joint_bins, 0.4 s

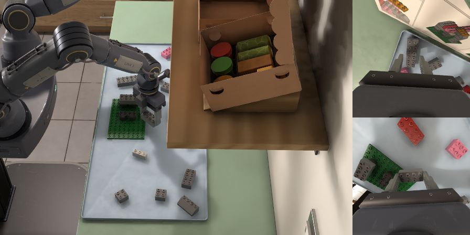R joints -17 57 2 85 -29 48 -8, 518 -43 68, 0 0 -100, 73 -69 0, 62. L joints 13 68 -6 38 -14 68 9, 654 369 57, 0 0 -100, 34 -94 0, 43. Torso joints 531. Base. Camera 646 -1363 1449, -2 69 -72, 100 2 -1

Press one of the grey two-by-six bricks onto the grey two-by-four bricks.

123 119 145 158 107 121 78 122 128 128 128 128 128 128 128 100 128 128 128 128
